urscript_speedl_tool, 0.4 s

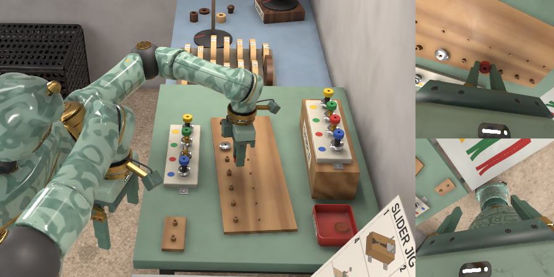R -156 783 780, 0 100 0, -32 0 -95, 110. L 83 951 1162, -2 100 0, 16 1 -99, 23. Base. Camera 1014, 0 61 79, 100 -1 0

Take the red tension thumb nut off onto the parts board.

speedl(in_tool([0.000, 0.000, 0.000, 0.00, 0.00, 0.00]), a=5) # right
rq_move(0) # right
speedl(in_tool([0.011, 0.007, 0.027, 0.00, 0.00, 0.34]), a=5) # left
rq_move(232) # left
set_base([0.000, 0.000, 0.000])
